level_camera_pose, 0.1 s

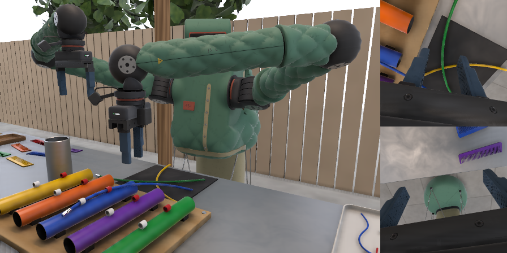R -346 74 885, 0 100 0, -88 0 47, 110. L -136 203 654, 0 100 0, 34 0 94, 42. Camera 1127, 0 20 98, 100 0 0
R414519471500600500412500547110 L466551414500600500534500594042

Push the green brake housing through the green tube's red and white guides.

R413518471500600500412500547110 L466553414500600500532500595019
